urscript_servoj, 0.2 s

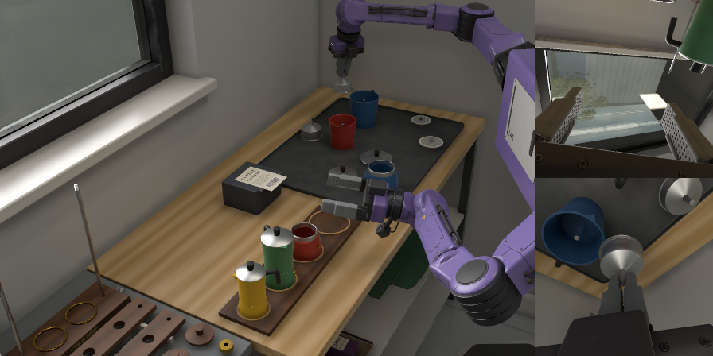R joints 156 87 27 81 -68 -104 -86, 455 -659 185, 10 -25 -96, 93 36 0, 7. L joints 60 33 83 118 -73 96 -109, 527 14 180, 98 -17 14, 17 99 0, 94. Torso joints 695. Camera 592 1180 940, 5 -85 -52, -100 -3 -5
servoj([2.7275, 1.5130, 0.4652, 1.4185, -1.1955, -1.8084, -1.4993]) # right
rq_move(236) # right
servoj([1.0447, 0.5751, 1.4404, 2.0516, -1.2664, 1.6822, -1.9047]) # left
rq_move(0) # left
set_torso([0.695])

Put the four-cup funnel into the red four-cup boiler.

servoj([2.7419, 1.4909, 0.4681, 1.6075, -1.1444, -1.8473, -1.4169]) # right
rq_move(254) # right
servoj([1.0456, 0.5754, 1.4388, 2.0518, -1.2628, 1.6770, -1.9024]) # left
